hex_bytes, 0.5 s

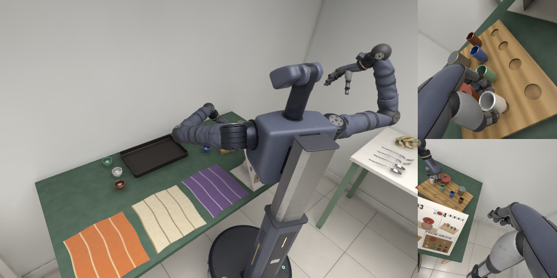R 660 438 1076, -11 99 -9, -47 3 88, 96, tips 15 -12 123, 21 106 124, 4 106 125, -13 107 122, -28 104 102. L 147 880 1260, 0 100 0, -90 0 -43, 27, tips 15 -24 124, 24 -67 125, 6 -66 125, -10 -43 56, -22 -42 51. Base. Camera 1760, 4 59 80, 100 -7 0

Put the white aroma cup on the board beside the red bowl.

8008008008008008000008008008008008008008008008008008008008008008007F98098A77F5828801E0A800800800800800800800800800800800800800800800800800800
